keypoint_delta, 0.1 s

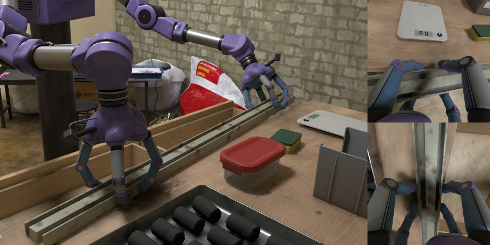R -116 425 707, 7 100 -5, -13 6 99, 73, tips 0 -47 177, 45 7 176, 7 46 176, -42 -5 176. L 335 438 1277, 42 68 -60, -12 -62 -78, 54, tips 0 46 178, 32 2 177, -2 -28 174, -37 -3 176. Camera 1297, 1 37 93, 100 -4 0

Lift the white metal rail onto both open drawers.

R499494501500500512505500483t502526488i466472482m472466482r530526484 L500493499502513514498493492t500488496i486498494m506508497r509509497
